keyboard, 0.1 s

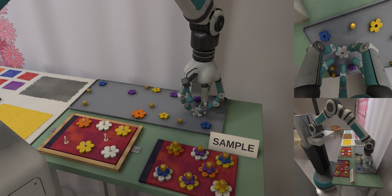R 146 452 685, 0 100 0, -2 0 100, 51, tips 0 -34 146, 32 -10 146, 20 27 146, -20 27 147, -32 -11 146. Base. Camera 491, -2 53 85, 100 3 0

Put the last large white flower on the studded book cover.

> d1 f4
